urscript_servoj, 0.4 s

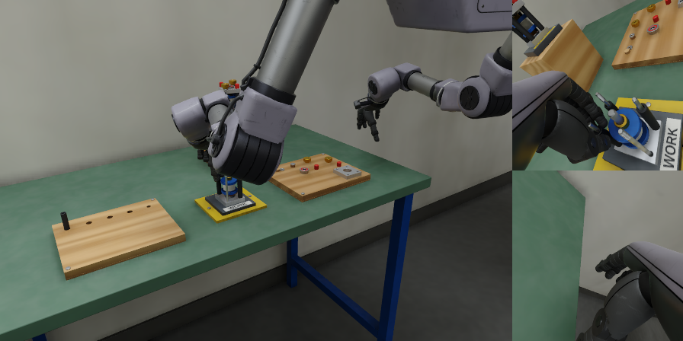R joints 20 0 75 163 55 -172, 612 -204 945, 4 -22 -97, 99 -12 7, 96, tips 15 -12 123, 26 105 124, 5 106 125, -16 106 122, -40 102 103. L joints -5 25 100 44 -58 -30, 448 347 938, 5 -2 -100, -87 50 -5, 8, tips 15 -34 124, 21 -58 125, 5 -56 125, -12 -42 56, -28 -40 51. Torso joints 644. Base. Camera -515 511 1365, 88 -25 -40, -28 -96 -3
servoj([0.3483, 0.0005, 1.3082, 2.8411, 0.9682, -3.0066]) # right
rq_move(0) # right
set_thumb([0.015, -0.012, 0.123]) # right
set_index([0.026, 0.105, 0.124]) # right
set_middle([0.005, 0.106, 0.125]) # right
set_ring([-0.016, 0.106, 0.122]) # right
set_little([-0.040, 0.102, 0.103]) # right
servoj([-0.0958, 0.4383, 1.7520, 0.7667, -1.0162, -0.5308]) # left
rq_move(234) # left
set_thumb([0.015, -0.034, 0.124]) # left
set_index([0.021, -0.058, 0.125]) # left
set_middle([0.005, -0.056, 0.125]) # left
set_ring([-0.012, -0.042, 0.056]) # left
set_little([-0.028, -0.040, 0.051]) # left
set_torso([0.644])
set_base([0.000, 0.000, 0.0000])

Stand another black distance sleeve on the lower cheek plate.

rq_move(190) # left
set_thumb([0.015, -0.027, 0.124]) # left
set_index([0.022, -0.065, 0.125]) # left
set_middle([0.005, -0.067, 0.125]) # left
set_ring([-0.012, -0.041, 0.061]) # left
set_little([-0.028, -0.039, 0.055]) # left
